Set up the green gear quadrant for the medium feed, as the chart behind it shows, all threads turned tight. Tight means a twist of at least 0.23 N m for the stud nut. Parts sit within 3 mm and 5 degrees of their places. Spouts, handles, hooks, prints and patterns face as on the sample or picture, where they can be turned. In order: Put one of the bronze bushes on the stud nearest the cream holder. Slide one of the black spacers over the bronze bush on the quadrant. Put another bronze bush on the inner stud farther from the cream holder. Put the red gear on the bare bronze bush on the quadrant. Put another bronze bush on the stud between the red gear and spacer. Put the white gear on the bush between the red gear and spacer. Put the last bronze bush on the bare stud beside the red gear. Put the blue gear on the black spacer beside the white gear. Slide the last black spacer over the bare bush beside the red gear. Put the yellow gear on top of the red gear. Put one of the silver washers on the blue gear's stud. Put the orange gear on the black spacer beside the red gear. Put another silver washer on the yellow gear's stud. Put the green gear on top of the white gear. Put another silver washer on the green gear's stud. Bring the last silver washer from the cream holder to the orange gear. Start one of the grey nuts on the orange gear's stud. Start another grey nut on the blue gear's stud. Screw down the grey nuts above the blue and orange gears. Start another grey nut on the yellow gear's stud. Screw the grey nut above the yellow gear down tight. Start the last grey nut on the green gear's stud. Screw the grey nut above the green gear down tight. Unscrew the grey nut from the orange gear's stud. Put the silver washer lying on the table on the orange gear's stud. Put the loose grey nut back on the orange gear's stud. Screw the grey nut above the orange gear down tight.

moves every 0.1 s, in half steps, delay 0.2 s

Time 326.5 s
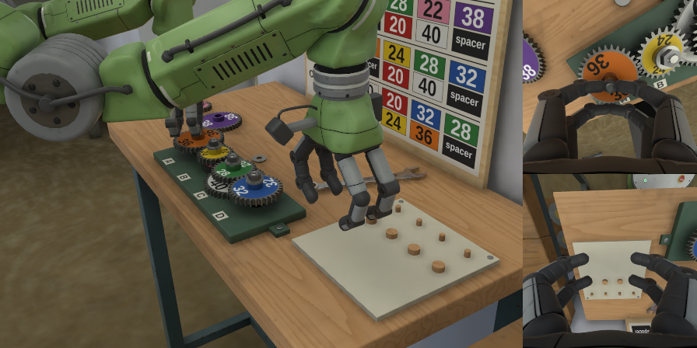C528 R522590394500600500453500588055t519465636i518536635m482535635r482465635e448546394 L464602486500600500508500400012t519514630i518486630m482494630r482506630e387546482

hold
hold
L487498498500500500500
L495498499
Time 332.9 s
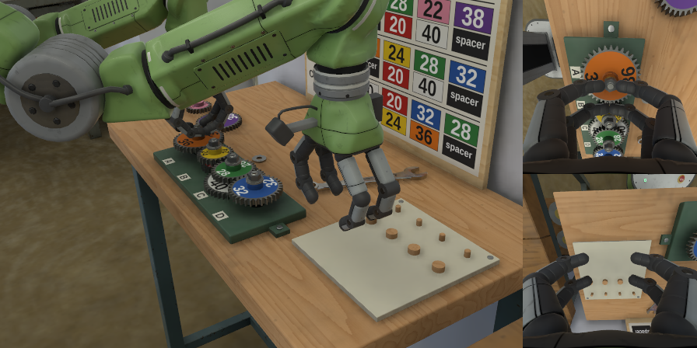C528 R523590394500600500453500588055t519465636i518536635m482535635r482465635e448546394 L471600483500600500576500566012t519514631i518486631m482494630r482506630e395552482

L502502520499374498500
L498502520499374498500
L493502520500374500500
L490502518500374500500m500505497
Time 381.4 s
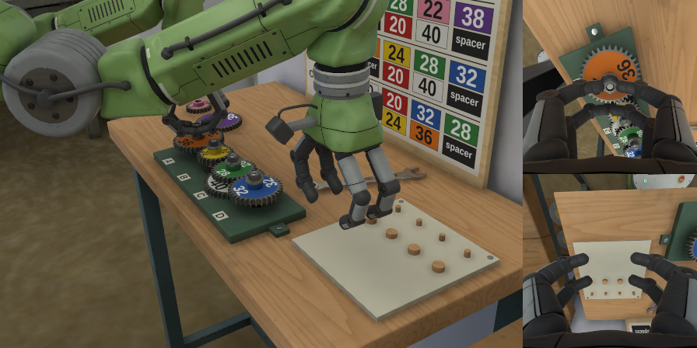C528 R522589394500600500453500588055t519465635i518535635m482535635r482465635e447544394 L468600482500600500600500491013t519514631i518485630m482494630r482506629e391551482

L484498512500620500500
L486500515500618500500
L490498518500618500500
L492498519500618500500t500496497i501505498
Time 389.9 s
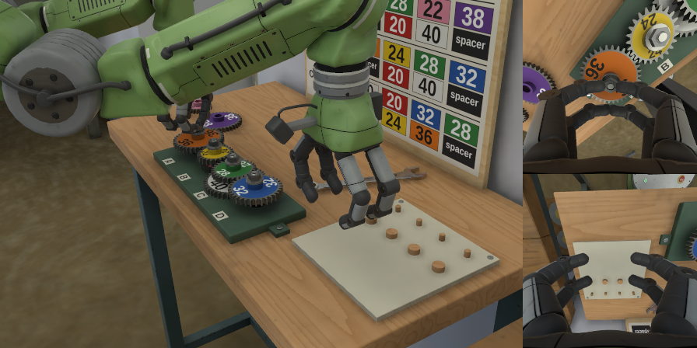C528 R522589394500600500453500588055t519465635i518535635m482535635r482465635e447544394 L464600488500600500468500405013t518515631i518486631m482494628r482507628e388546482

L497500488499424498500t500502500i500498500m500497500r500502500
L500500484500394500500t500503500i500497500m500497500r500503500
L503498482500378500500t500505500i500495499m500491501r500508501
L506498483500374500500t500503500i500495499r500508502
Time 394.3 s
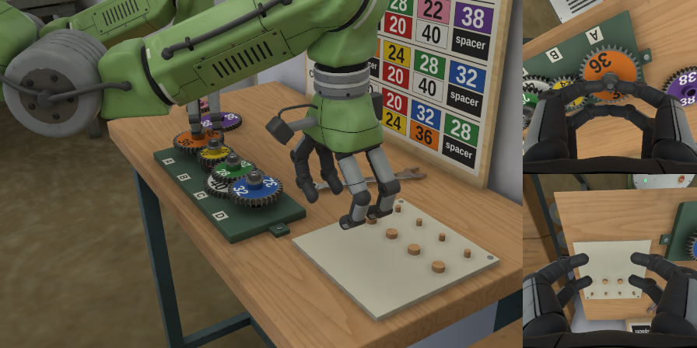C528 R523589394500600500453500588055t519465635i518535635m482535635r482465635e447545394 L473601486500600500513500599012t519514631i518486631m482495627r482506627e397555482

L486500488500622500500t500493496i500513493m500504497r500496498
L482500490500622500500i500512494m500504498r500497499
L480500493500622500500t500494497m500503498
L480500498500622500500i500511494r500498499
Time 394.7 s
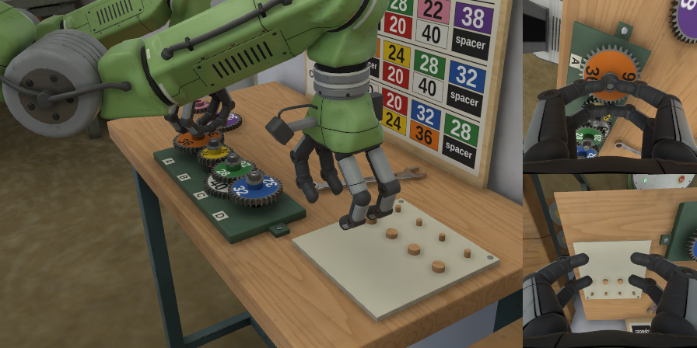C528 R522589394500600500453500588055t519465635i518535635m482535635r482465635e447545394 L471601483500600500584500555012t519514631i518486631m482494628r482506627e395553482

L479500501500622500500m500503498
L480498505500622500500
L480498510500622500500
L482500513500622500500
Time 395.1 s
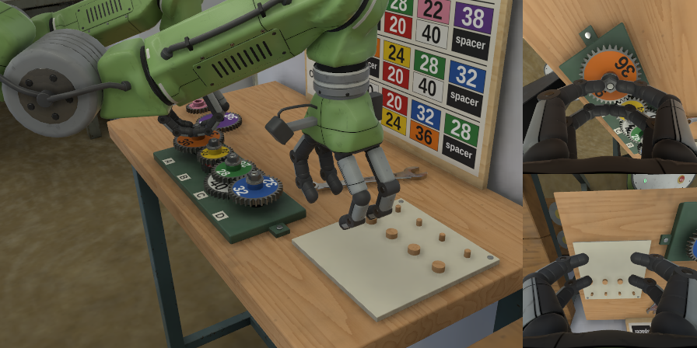C528 R522589394500600500453500588055t519465635i518535635m482535635r482465635e447545394 L467601482500600500596500472012t519514631i518486631m482494628r482506627e391551482

L486500515500622500500
L487500517500622500500
L492498519500622500500
L495498519500618500500
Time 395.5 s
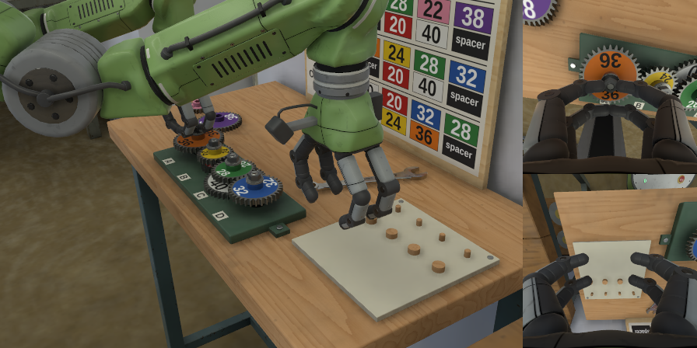C528 R522589394500600500453500588055t519465635i518535635m482535635r482465635e447545394 L464601485500600500541500409012t519514631i518486631m482494628r482506627e388548482

L499500517500602500500
L501500513500578500500
L500498507500544500500
L499498503500518500500
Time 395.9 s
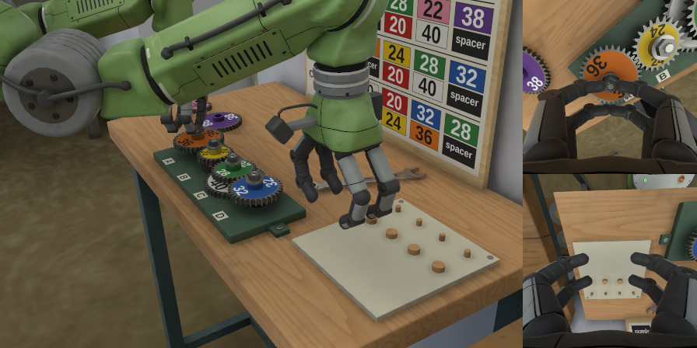C528 R522589394500600500453500588055t519465635i518535635m482535635r482465635e447545394 L464601488500600500471500404012t519514631i518486631m482494628r482506627e387545482

hold
hold
L497500499500494500500t500495497i501509496
L497500499500490500500t500498499i500503499m500501500r500499500
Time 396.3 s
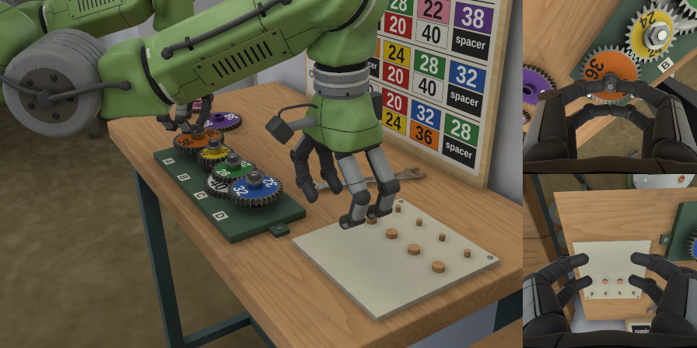C528 R522589394500600500453500588055t519465635i518535635m482535635r482465635e447545394 L464601488500600500464500407012t519514631i518486631m482494628r482506627e387545482

L498498497500476500500t500501500i500499500m500499500r500501500
L499498494500456500500t500501500r500501500
L498500489500426500500t500502500i500498500m500498500r500502500
L498500485500400500500t500502500i500498500m500497500r500503500
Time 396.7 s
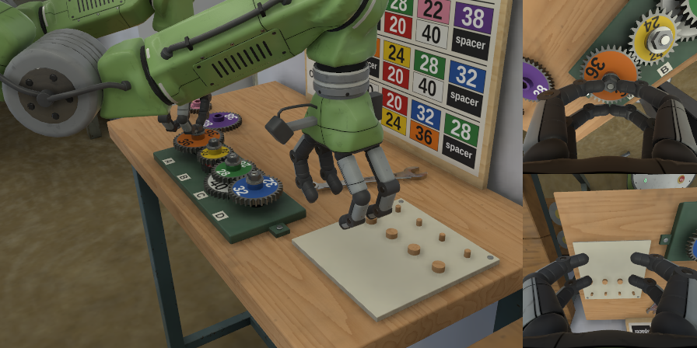C528 R522589394500600500453500588055t519465635i518535635m482535635r482465635e447545394 L464601487500600500480500402015t519516631i518485631m482493628r482507628e387546482

L501500483499386498500t500505500i500494500m500492501r500507501
L504500484499382498500m500491501r500508501
L506500487500382500500t500501499i500496499m500492502r500507502
L509498488500382500500i500500499r500505501
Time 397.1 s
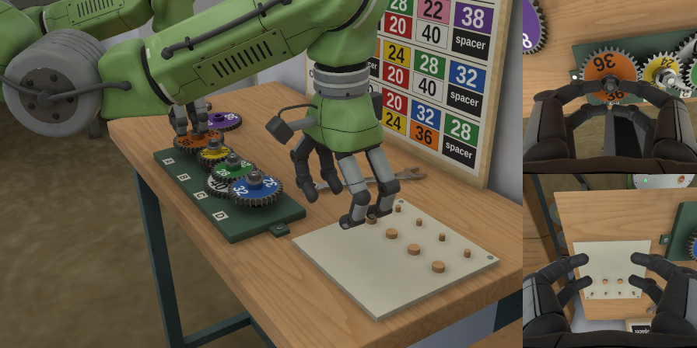C528 R523589394500600500453500588055t519465635i518535635m482535635r482465635e447545394 L465601484500600500553500415024t519520631i518481631m482487629r482513629e388549482

L514498492500382500500i500502499r500503501
L515498493500382500500t499499500i500502500r500502501
L515498498500382500500m500499500
L515500502499384498500
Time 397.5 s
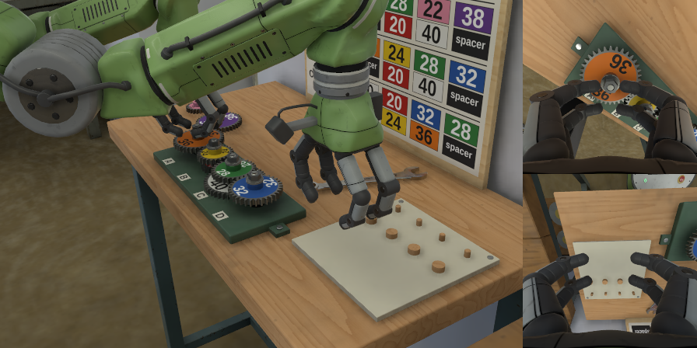C528 R522589394500600500453500588055t519465635i518535635m482535635r482465635e447545394 L468601482500600500598500482023t519519631i518481630m482482630r482518630e392551482

L515500505499384498500
L512500509500382500500
L512498512500382500500
L508498514500382500500
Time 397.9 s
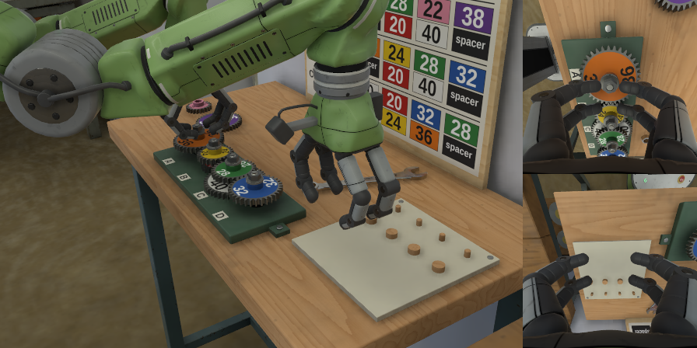C528 R522589394500600500453500588055t519465635i518535635m482535635r482465635e447545394 L471601483500600500580500560022t518519631i518481631m482482630r482518630e395553482

L505498516499382498500
L501498518499382498500
L498498520500384500500
L495500519500384500500
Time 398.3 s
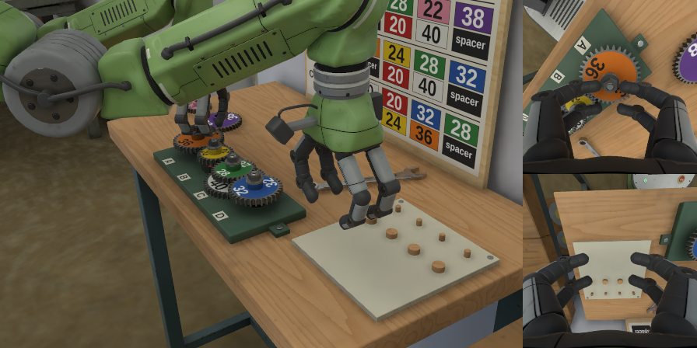C528 R523589394500600500453500588055t519465635i518535635m482535635r482465635e447545394 L473601486500600500509500600022t518519631i518481631m482482630r482518630e397555482

L491500517500382500500
L488500514500382500500
L484498512500384500500
L483498510500384500500
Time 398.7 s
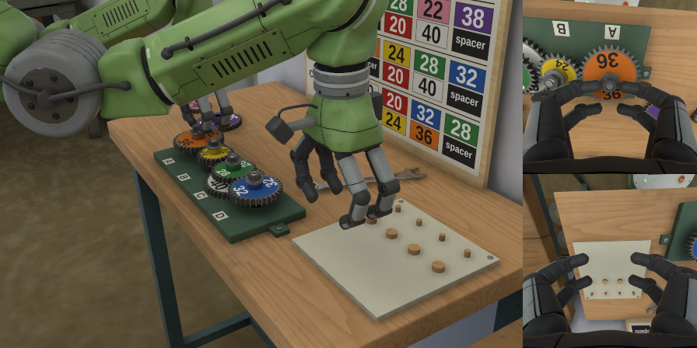C528 R523589394500600500453500588055t519465635i518535635m482535635r482465635e447545394 L472601490500600500432500574022t518519631i518481631m482482630r482518630e397557483

L481498507500382500500
L480500502499384498500
L481500500500396500500
L485500498500414500500
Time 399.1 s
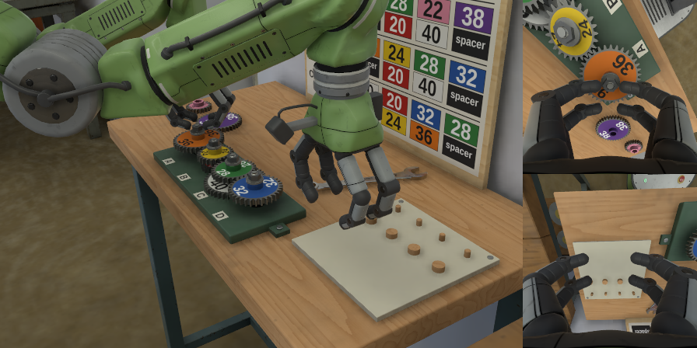C528 R522589394500600500453500588055t519465635i518535635m482535635r482465635e447545394 L468601491500600500400500500022t518519631i518481631m482482630r482518630e394559483

L490500499500448500500
L496498500500480500500
L498498501500496500500
hold
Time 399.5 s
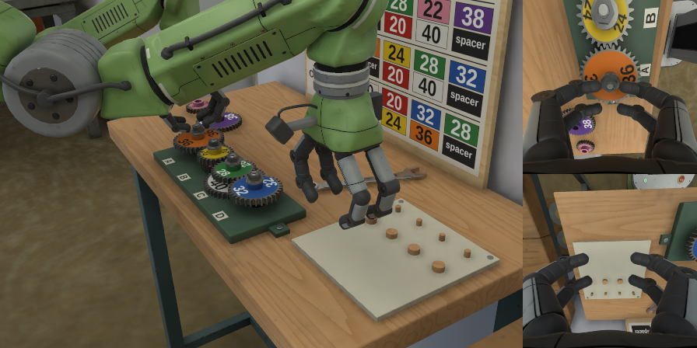C528 R522589394500600500453500588055t519465635i518535635m482535635r482465635e447545394 L466601491500600500408500460022t518519631i518481631m482482630r482518630e393560483

hold
L497498499500504500500t500497500i500503500m500502500r500497500
L498500501500508500500t500495500i500505500m500505500r500495500
L500500500500516500500
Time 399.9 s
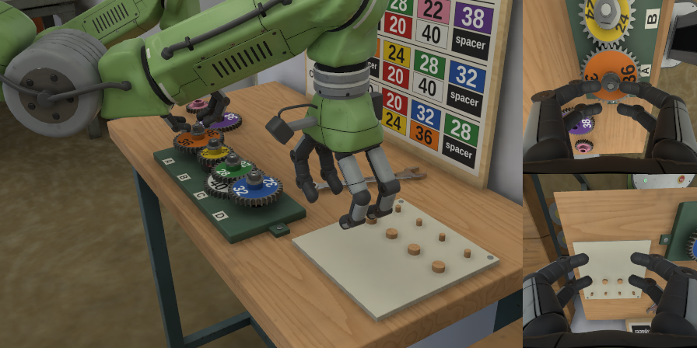C528 R523589394500600500453500588055t519465635i518535635m482535635r482465635e447545394 L467601491500600500408500461021t518519631i518482631m482482630r482518630e393560483

L503500501500528500500t500496500i500505500m500505500r500495500
L505498501500550500500t500502500i500500499m500505500r500495500
L508498502500574500500t500498498i500506497m500504498r500495498
L512498500500598500500t500491494i500515491m500513492r500487492
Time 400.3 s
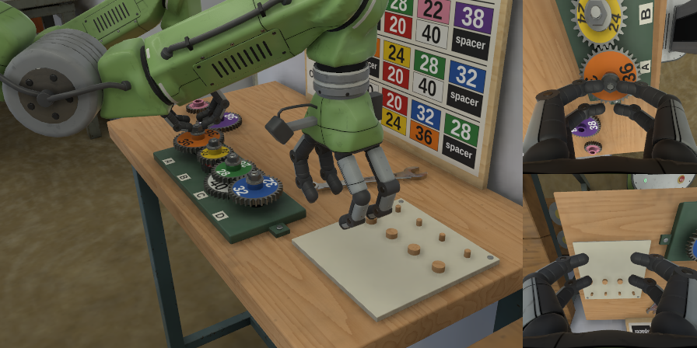C528 R522589394500600500453500588055t519465635i518535635m482535635r482465635e447545394 L467601491500600500402500481014t518515631i518485631m482488630r482512631e394560483

L514500496500612500500t500484490i500523485m500519486r500481486
L515500493500622500500i500523484m500517487r500483487
Re500502500 L513498490500624500500t501484491i500524485m500516490r500484490e509482499
L511498487499624498500t501485491i500523486m500514492r500486491
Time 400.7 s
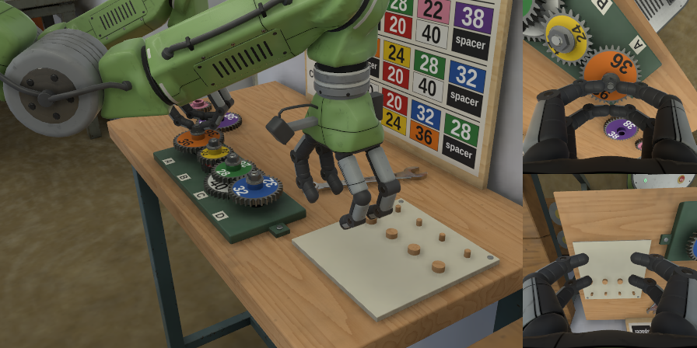C528 R523589394500600500453500588055t519465635i518535635m482535635r482465635e447545394 L471601490500600500415500553012t517514630i518486630m482494626r482505626e397558483

L507498484499622498500t501487492i500522487m500512493r500487493
L501500483500624500500t500488492i500520488m500511494r500489493
L499500482500624500500t500490494i500518490m500508496r500491495
L494500483500624500500t500491494i500516491m500507496r500493496
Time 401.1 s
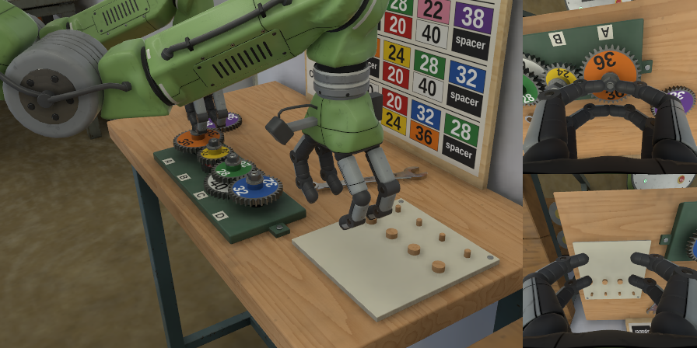C528 R523589394500600500453500588055t519465635i518535635m482535635r482465635e447545394 L473601487500600500486500599012t518514631i518486631m482494627r482505627e398555483

L491500485500624500500t500492495i500514492m500505497r500495497
L486500485500624500500t500493496i500513493m500504498
L484500489499624498500r500496498
L481500492499624498500i500512494m500503499r500497498
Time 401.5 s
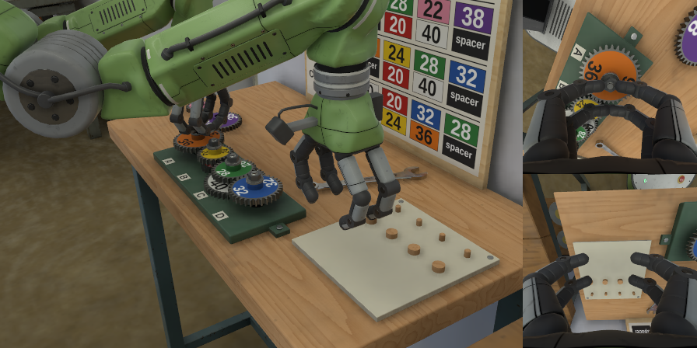C528 R522589394500600500453500588055t519465635i518535635m482535635r482465635e447545394 L472601483500600500567500574012t518514631i518486631m482494627r482506628e396553482

L479500496500622500500t500494497
L479500501500624500500
L479500503500624500500i500511494
L480500510500624500500
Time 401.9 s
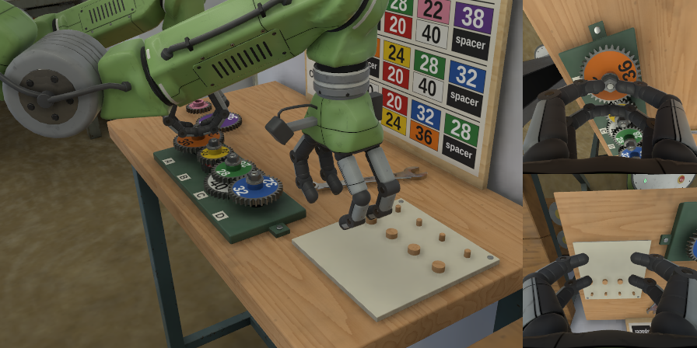C528 R522589394500600500453500588055t519465635i518535635m482535635r482465635e447545394 L468601482500600500600500496012t518514631i518486631m482494627r482506628e392551482

L482500513500624500500
L485498514500622500500
L487500517500624500500
L492500519500624500500
